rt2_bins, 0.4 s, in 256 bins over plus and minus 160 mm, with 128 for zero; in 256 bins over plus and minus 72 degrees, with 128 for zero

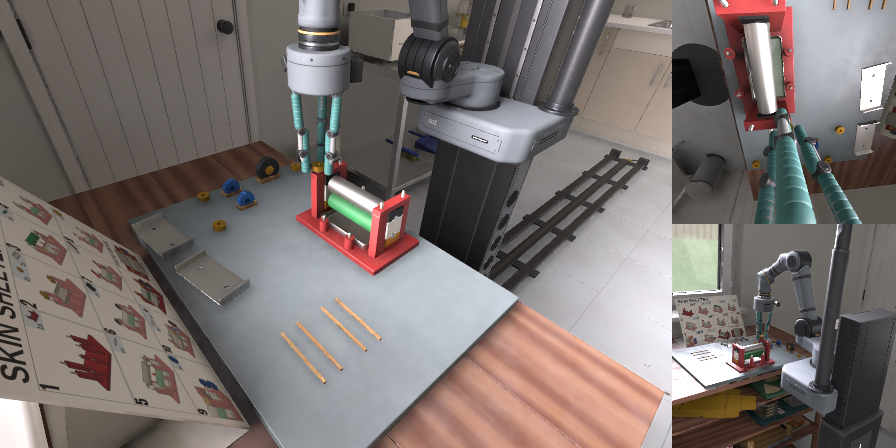R 528 -8 148, 0 0 -100, 76 65 0, 33. Base. Camera 914 474 467, -54 -60 -60, -76 65 3

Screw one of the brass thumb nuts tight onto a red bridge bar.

0 128 128 128 128 127 153 229 128 128 128
